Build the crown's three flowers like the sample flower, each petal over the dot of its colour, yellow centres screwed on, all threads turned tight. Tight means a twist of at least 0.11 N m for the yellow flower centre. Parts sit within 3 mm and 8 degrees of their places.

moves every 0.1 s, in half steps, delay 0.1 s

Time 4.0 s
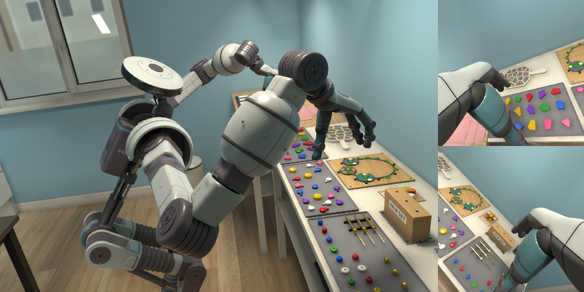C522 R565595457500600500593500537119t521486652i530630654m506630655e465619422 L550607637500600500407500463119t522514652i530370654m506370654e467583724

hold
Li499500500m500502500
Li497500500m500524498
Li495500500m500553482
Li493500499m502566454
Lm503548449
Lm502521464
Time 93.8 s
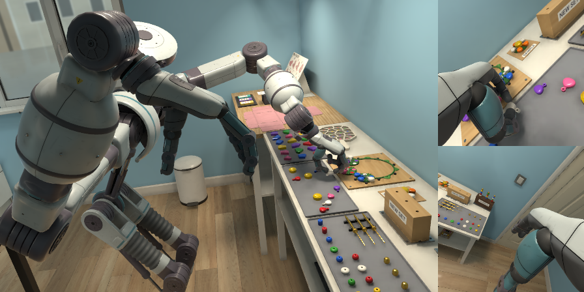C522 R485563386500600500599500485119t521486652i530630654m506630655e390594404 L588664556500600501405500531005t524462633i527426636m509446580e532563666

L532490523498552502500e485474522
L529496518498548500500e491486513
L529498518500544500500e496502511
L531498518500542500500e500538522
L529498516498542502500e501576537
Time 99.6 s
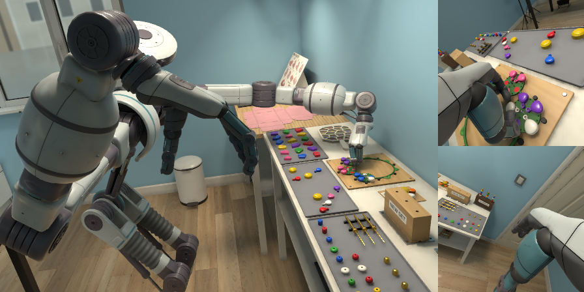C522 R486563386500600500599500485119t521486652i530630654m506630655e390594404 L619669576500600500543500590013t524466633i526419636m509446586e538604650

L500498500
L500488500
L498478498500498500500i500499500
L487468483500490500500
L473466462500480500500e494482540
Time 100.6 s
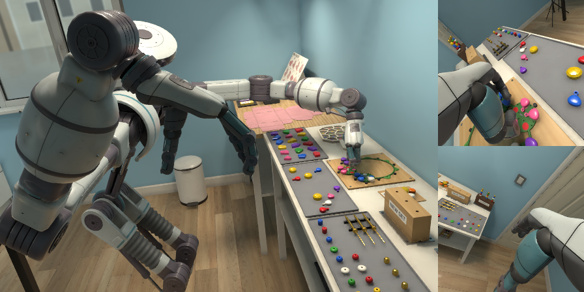C522 R486563386500600500599500485119t521486652i530630654m506630655e390594404 L607661560500600501514499599013t524465633i526418635m509446592e535599662

L426498400498448500500e501464504
L429500404496452499500e506458491
L433500407496454499500e512454472
L434502413498456500500e511468465
L436500414498458498500e511512457
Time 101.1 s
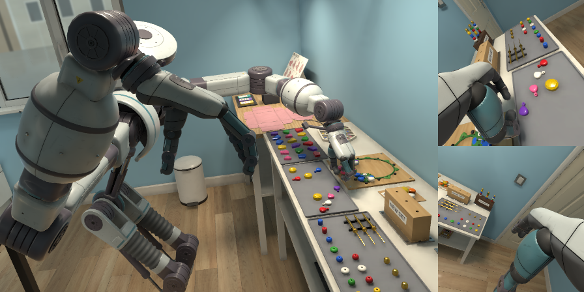C522 R486563386500600500599500485119t521486652i530630654m506630655e390594404 L589661534499600501470499595013t524465633i526418635m509446592e536589661

L439504416498458498500e510546451
L441516419500458500500e510548439
L448522424500462500500e511528433
L457526440500470498500
L473524462500480498500
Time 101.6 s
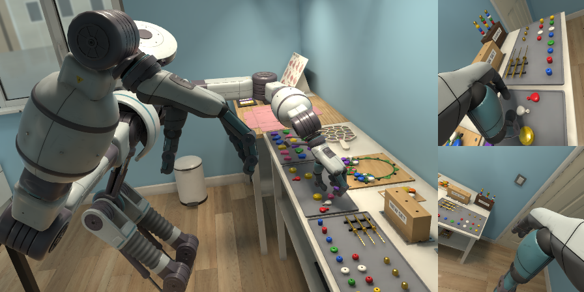C522 R486563386500600500599500485119t521486652i530630654m506630655e390594404 L573663513499600500437499578013t524465633i526418635m509446592e539595647

L487510483
hold
hold
hold
hold
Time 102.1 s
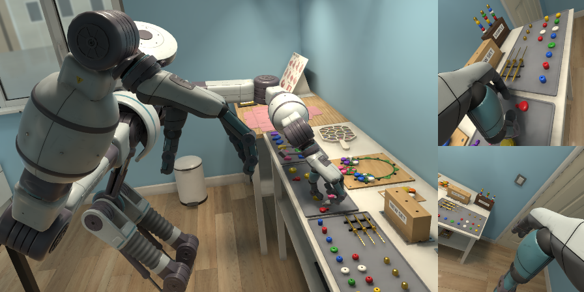C522 R486563386500600500599500485119t521486652i530630654m506630655e390594404 L569666508500600500430500572013t524465633i526418635m509446592e540598642

L490502490500502500500
L481506482500504500500
L481508482
L486512487500502500500
L493518493
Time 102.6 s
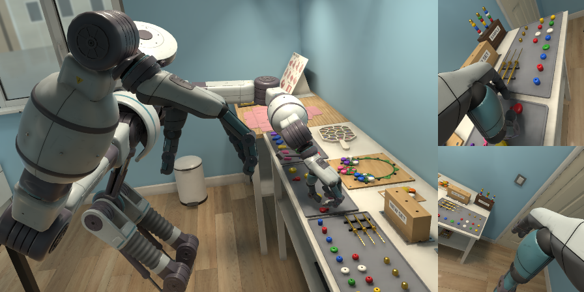C522 R486563386500600500599500485119t521486652i530630654m506630655e390594404 L567667505500600500432500573013t524465633i526418635m509446592e540599639

L496524497t500498500i500501500
L500520500t500495500i500505500e498506498
L500514500
Li500505500
Li500505500
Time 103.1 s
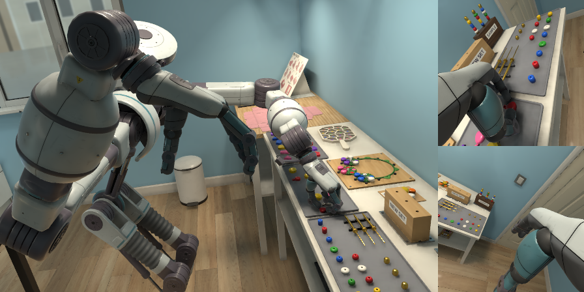C522 R486563386500600500599500485119t521486652i530630654m506630655e390594404 L566671504500600500432500573007t524461633i526422635m509446592e540601638

Lt500499500
Lt500502500i500500499
L500502500t501499499i501502499m500500499
Lt501496498i501504498m500501496
Lt501493497i501507498
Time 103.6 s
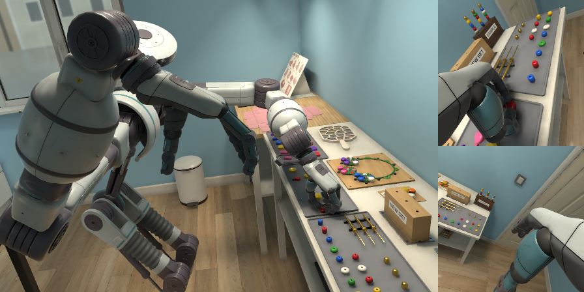C522 R486563386500600500599500485119t521486652i530630654m506630655e390594404 L566672504500600500432500573005t524461633i527425635m509446592e540601638

Lm500500496
Lm500500496
Li501507497m500500496
Lm500500496
Lm500500496
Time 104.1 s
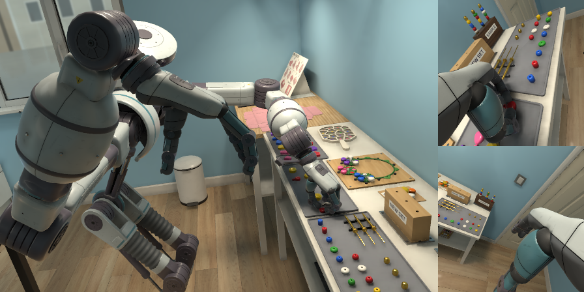C522 R486563386500600500599500485119t521486652i530630654m506630655e390594404 L566672504500600500432500573005t524461633i527426635m509446586e540601638

hold
L502502502m500500497
hold
Lm500499498
L500502500
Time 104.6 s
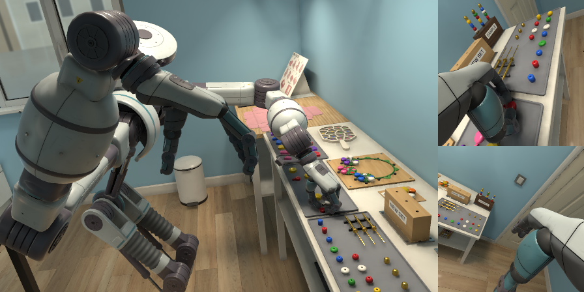C522 R485563386500600500599500485119t521486652i530630654m506630655e390594404 L566672504500600500432500573005t524462633i527426635m509446580e540601638

hold
L500496500m500499499
L500488500
L508476510500492500500
L521464527500478500500
L537458548500458500500e500480520
L554458568500438500500e499476524
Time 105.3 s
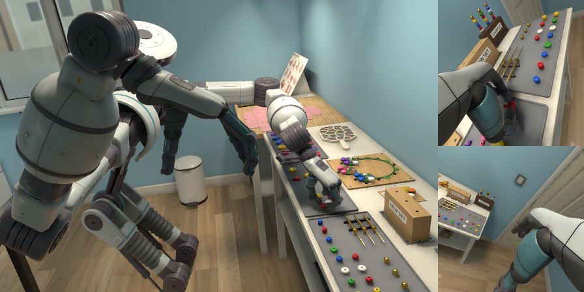C522 R486563386500600500599500485119t521486652i530630654m506630655e390594404 L568668507500600500427500568006t524462633i527426635m509444579e540599640

L565468582500424498500e499480524
L571484592502416498500e499492514
L575498595502414500500e499502506
L577500595502414500500e500502498
L577502595504412499500e502502490
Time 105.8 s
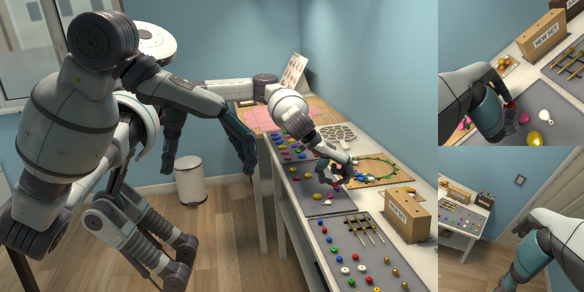C522 R485563386500600500599500485119t521486652i530630654m506630655e390594404 L584661528499600499400499508006t524462633i527426635m509444579e539596646

L575502597504412499500e501508484
L572500590504416499500e502506478
L565504584504424499500e503508476
L553514570504436499500e500514478
L541520551502452498500
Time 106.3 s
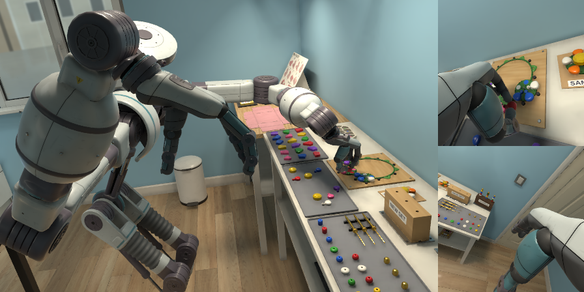C522 R486563386500600500599500485119t521486652i530630654m506630655e390594404 L603661552499600499422499438006t524462633i527426635m509444579e540598643

L525522529502472498500
L509520514502488500500
L502512502
L500508500
hold
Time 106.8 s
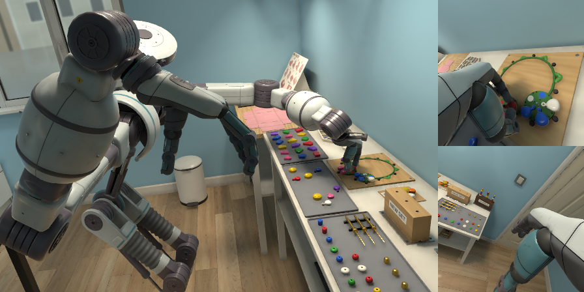C522 R486563386500600500599500485119t521486652i530630654m506630655e390594404 L609666560499600500439499421006t524462633i527426635m509444579e539602640

L500502500
hold
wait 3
L500502500
L502506500500498498500
L502508500
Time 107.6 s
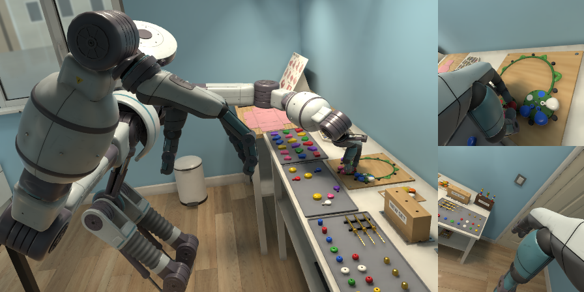C522 R486563386500600500599500485119t521486652i530630654m506630655e390594404 L609666560500600500439500421006t524462633i527426635m509444579e539602640

L500506500
hold
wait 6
L500502500
hold
L500506500
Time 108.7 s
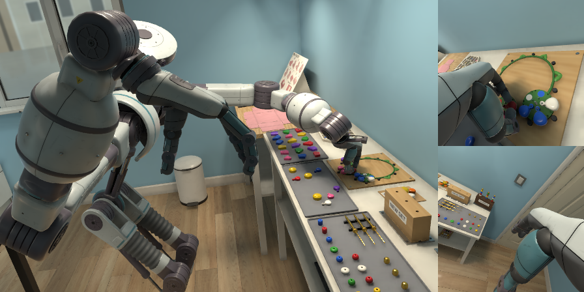C522 R486563386500600500599500485119t521486652i530630654m506630655e390594404 L609668560500600500439500420006t524462633i527426635m509444579e539603640

L500508500
L500508500
hold
hold
hold
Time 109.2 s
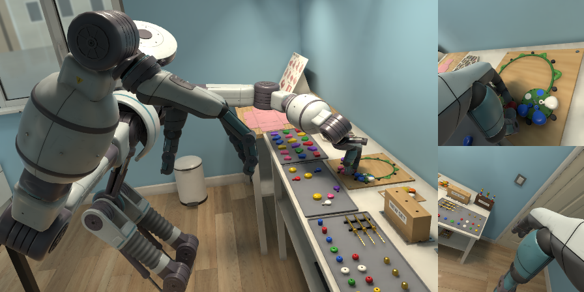C522 R486563386500600500599500485119t521486652i530630654m506630655e390594404 L609669560500600500439500420006t524462633i527426635m509444579e539604640

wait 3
Lt500495498i501506497
L500502500t500498499i500502499
Lt500501500i500499500
L500502500
Lt500501500i500498500
Lt500503500i499495500m500501505
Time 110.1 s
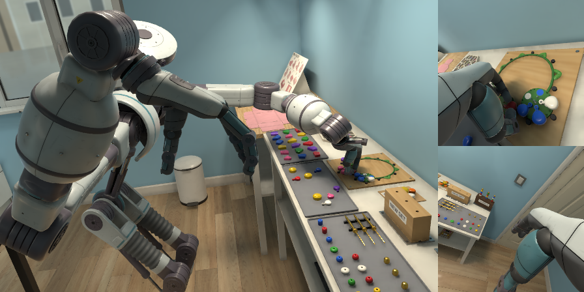C522 R486563386500600500599500485119t521486652i530630654m506630655e390594404 L609669560500600500439500420007t524462633i527425635m509444579e539604640

Lt500504500i499494500m500502509
Lt500502500m500502509
Lm500500508
Lm500499505
Lm500499504
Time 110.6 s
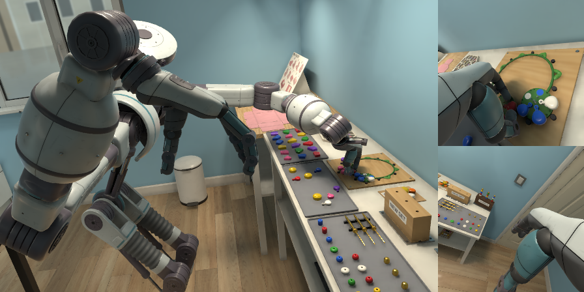C522 R486563386500600500599500485119t521486652i530630654m506630655e390594404 L609669560500600500439500420012t524465633i526419635m509446590e539604640

L500498500
L500490500
L498478498500502500500t500501500i500499500
L490468490500514500500e502478513
L478464477500530502500e502470521
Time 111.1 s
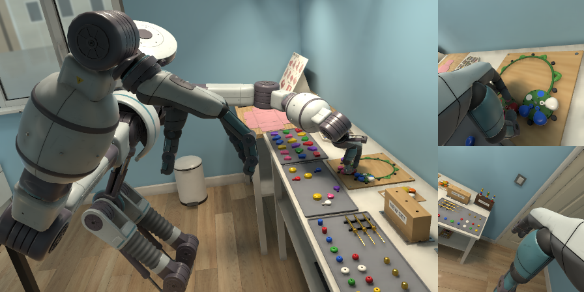C522 R486563386500600500599500485119t521486652i530630654m506630655e390594404 L609666559500600500438500421013t524465633i526418635m509446593e539603640

L462474464500548502500e500474529
L450486453500562500500e497484534
L445496446500570500500e494490540
L444500444498574502500e495490538
L445512446498570502500e495496534
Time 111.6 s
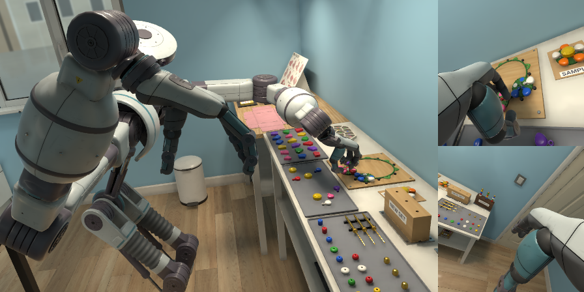C522 R485563386500600500599500485119t521486652i530630654m506630655e390594404 L597662548500600501408501462013t524466633i526418635m509446593e539597647

L452522454498564502500e494504529
L462528464498550502500
L475524474498534502500
L486518487498518502500
hold
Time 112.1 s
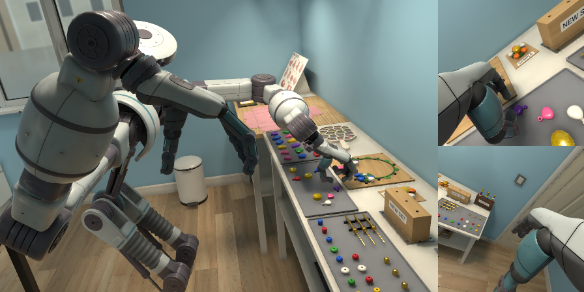C522 R486563386500600500599500485119t521486652i530630654m506630655e390594404 L587667538500600501400500506013t524466633i526418635m509446593e538598653

hold
L500500500
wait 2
L501506496500504500500
L501512494500506500500
L499518496
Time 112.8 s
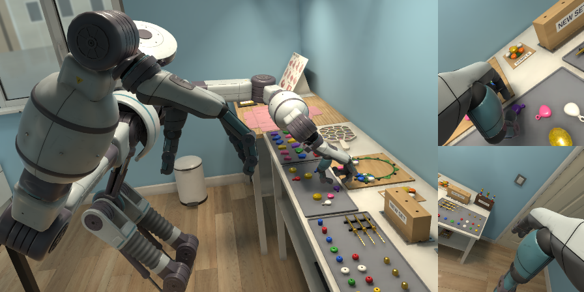C522 R486563386500600500599500485119t521486652i530630654m506630655e390594404 L587668538500600500400500508013t524466633i526418635m509446593e537599654

L498520498500502500500t500498500i500502500
L498518500t500495500i500505500
L500514500
Li500505500
Li500505500
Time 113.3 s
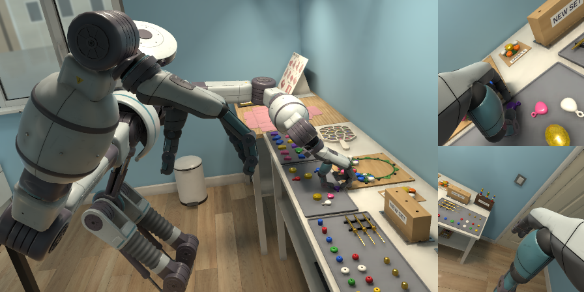C522 R486563386500600500599500485119t521486652i530630654m506630655e390594404 L587672537500600500401500510008t524462633i526422635m509446593e537602653

Lt500499500
Lt500502499i500501499
Lt501499498i501503498m500500498
Lt501496497i501505497m500501496
Lt501495498i501505498
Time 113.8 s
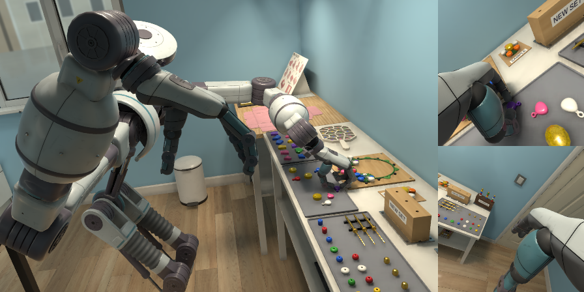C522 R486563386500600500599500485119t521486652i530630654m506630655e390594404 L587672537500600500401500510007t524462633i527425635m509446592e537602653

Lt501493498i501507498m500500496
Lm500500496
Lm500500496
L500500500m500500496
L500492500m500500496
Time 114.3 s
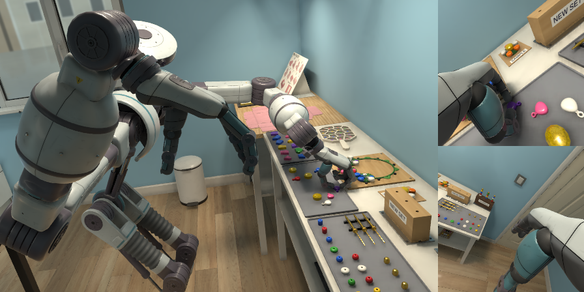C522 R486563386500600500599500485119t521486652i530630654m506630655e390594404 L587672537500600500401500510006t524462633i527425635m509446586e537602653

L502482502500502500500e501484504
L515468519500514500500i501506497m500500496e496474528
L531462539500530500500t500496498i501504498m500499497e489472557
L551460563500548500500t500496499e479468584
L562464578500562502500t500495498m500499500e473466593
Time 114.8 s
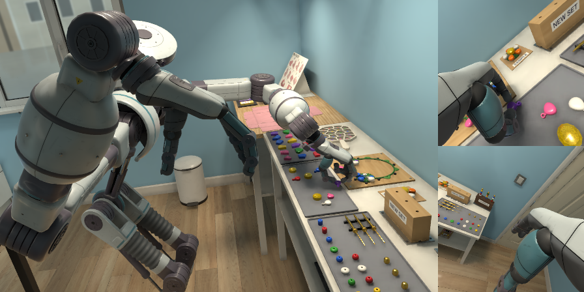C522 R485563385500600500599500485119t521486652i530630654m506630655e390594404 L590666541500600501402500521006t524462633i527425635m509446580e536597659

L564474578498562502500i501505498m500499500e473462582
L559488571498556502500t501494497i501506497e478472561
L554494566498554502500t501493497i501507497m500499499
L553498564498552502500
L553500564498550500500
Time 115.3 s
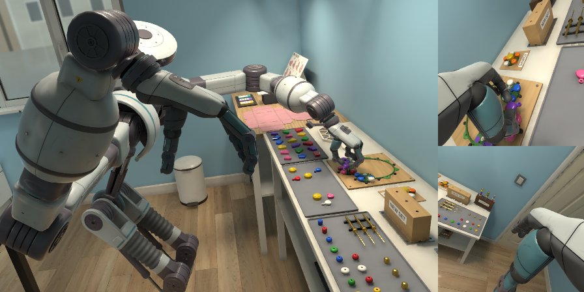C522 R485563386500600500599500485119t521486652i530630654m506630655e390594404 L605661559500600501426499567007t524462633i527425635m509444579e531590676

L551500561498548500500
L553502562500548500500
L553504564500552502500e502562480
L551508561500552502500e505576464
L541520551500544500500e508566459
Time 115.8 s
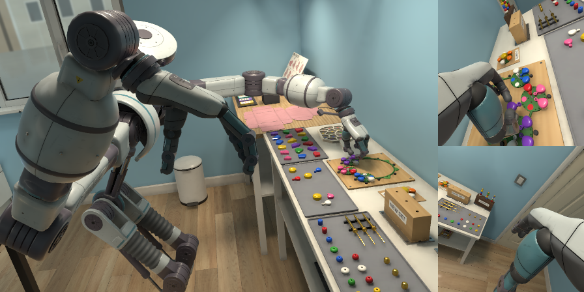C522 R485563386500600500599500485119t521486652i530630654m506630655e390594404 L618660576500600500463500593007t524462633i527425635m509444579e529599678

L531524539502532500500
L516520520502518500500
L505512505
L498508500
L500506500t501495498i500505497
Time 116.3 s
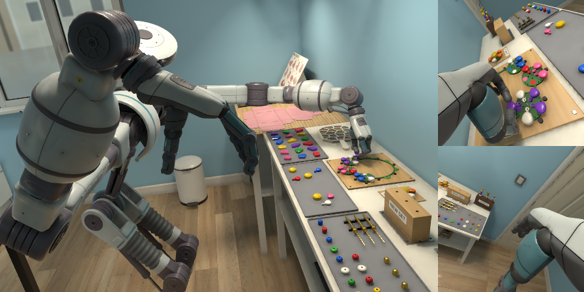C522 R486563386500600500599500485119t521486652i530630654m506630655e390594404 L625665584500600499487501599007t524462633i527425635m509444579e531609670

Lt501497499i500503498
L500502500m500501502
hold
Lm500501502
hold
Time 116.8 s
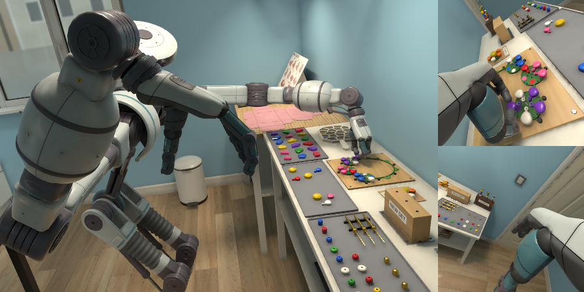C522 R486563386500600500599500485119t521486652i530630654m506630655e390594404 L625666584500600500486500599007t524463633i527426635m509445581e531609670

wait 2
L500502500
L500504500500498500500
L500506500
L500506500
hold
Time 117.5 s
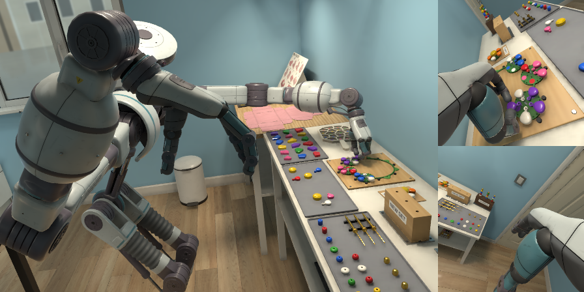C522 R486563386500600500599500485119t521486652i530630654m506630655e390594404 L625667584500600500486500599007t524463633i527426635m509445581e531609670

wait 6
L500502500
L500504500
L500506500
L500508500
hold
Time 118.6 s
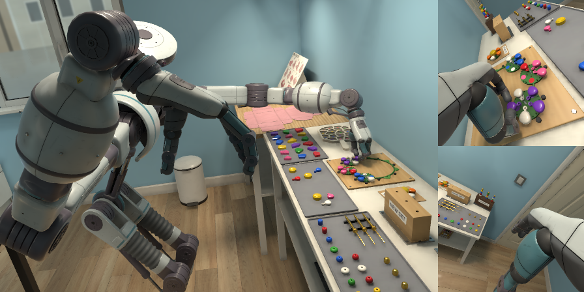C522 R486563386500600500599500485119t521486652i530630654m506630655e390594404 L625668584500600500486500599007t524463633i527426635m509445581e531610670

hold
hold
hold
hold
L500502500
Li500502499m500500501
